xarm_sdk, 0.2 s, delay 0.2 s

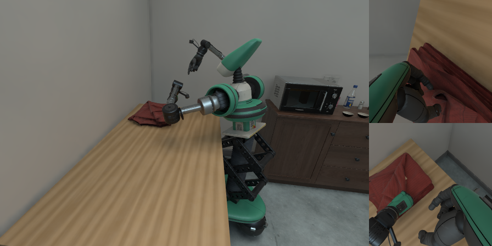R 462 36 1166, -22 64 -73, 76 -36 -54, 27, tips 15 18 124, 15 76 125, 6 43 74, -10 40 66, -21 39 59. L 534 185 896, 35 42 -84, -40 88 27, 18, tips 15 -24 124, 15 -70 125, 6 -44 74, -10 -40 64, -21 -40 59. Base. Camera -498 1199 1434, 59 -69 -42, -75 -66 4
right.set_servo_cartesian([461.8, 35.7, 1166.2, -143.7, -24.4, 48.2])
right.set_gripper_position(240)
right.move_thumb(14.8, 17.7, 124.1)
right.move_index(15.2, 76.5, 125.4)
right.move_middle(6.4, 43.3, 74.0)
right.move_ring(-10.1, 40.2, 65.6)
right.move_little(-21.3, 38.7, 59.4)
left.set_servo_cartesian([533.6, 184.8, 896.2, 162.5, 28.2, -163.7])
left.set_gripper_position(156)
left.move_thumb(14.8, -23.9, 124.4)
left.move_index(15.2, -69.6, 125.4)
left.move_middle(6.0, -43.5, 74.0)
left.move_ring(-9.8, -40.5, 64.2)
left.move_little(-21.1, -39.5, 59.1)
base.move(0.0, 0.0, 0.0)

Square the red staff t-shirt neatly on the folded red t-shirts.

right.set_servo_cartesian([461.7, 35.7, 1166.3, -143.7, -24.4, 48.2])
right.move_thumb(14.9, 17.6, 124.1)
right.move_middle(6.3, 43.3, 73.8)
right.move_ring(-9.7, 40.1, 65.3)
right.move_little(-20.9, 38.7, 59.4)
left.set_servo_cartesian([522.1, 178.4, 920.7, 163.1, 28.0, -163.1])
left.set_gripper_position(193)
left.move_thumb(14.8, -21.6, 124.1)
left.move_index(15.2, -72.1, 125.0)
left.move_middle(5.9, -43.7, 74.4)
left.move_ring(-9.8, -40.4, 66.0)
left.move_little(-20.8, -39.6, 59.2)
base.move(0.1, 0.0, 0.0)
